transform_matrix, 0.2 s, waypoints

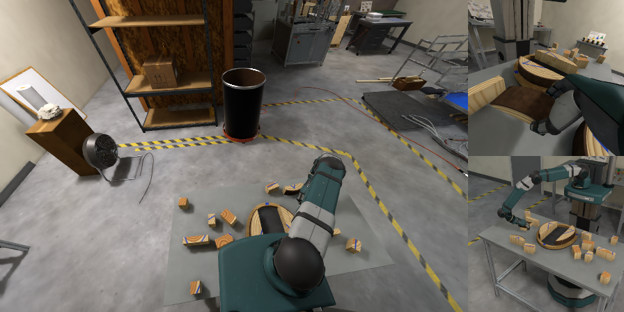R 370 -320 83, -48 -13 -87, -25 97 -1, 54, tips 15 12 124, 21 80 125, 4 81 125. Base. Camera 17 163 976, 65 -8 -76, -12 -99 0
matrix: -0.838 -0.254 -0.482 0.370 -0.216 0.967 -0.135 -0.320 0.500 -0.009 -0.866 0.083; gripper: 0.054; thumb: 0.015 0.012 0.124; index: 0.021 0.080 0.125; middle: 0.004 0.081 0.125
base: 0.000 0.000 0.000

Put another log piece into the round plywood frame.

matrix: -0.836 -0.254 -0.486 0.370 -0.216 0.967 -0.133 -0.320 0.504 -0.006 -0.864 0.117; gripper: 0.039; thumb: 0.017 0.041 0.118; index: 0.020 0.061 0.122; middle: 0.004 0.069 0.123
